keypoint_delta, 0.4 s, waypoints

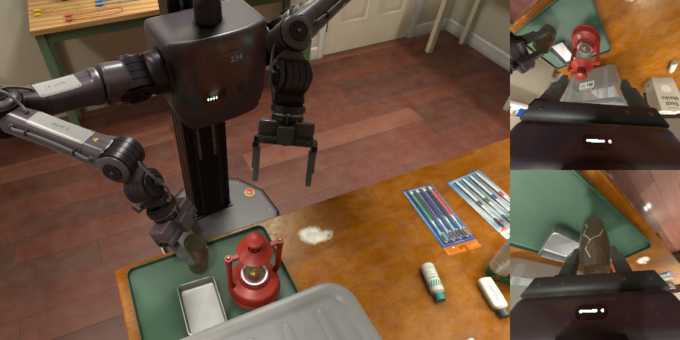R -133 828 531, 46 87 -19, 39 0 92, 57. L 61 631 582, -7 85 -52, 99 0 -13, 100. Base. Camera 915, 1 72 69, 100 -1 0

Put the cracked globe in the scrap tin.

R510460460503499504497501496 L500499501499499497499500498 B500500500
